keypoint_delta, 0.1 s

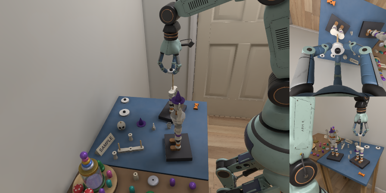R 83 475 854, -1 100 -1, -45 -1 -89, 33, tips 0 -25 146, 21 12 146, -21 12 146. Base. Camera 1549, -5 59 81, 100 8 0

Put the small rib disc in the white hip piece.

R508508501493500486507500513t500505498i495497498m505497498 B500500500
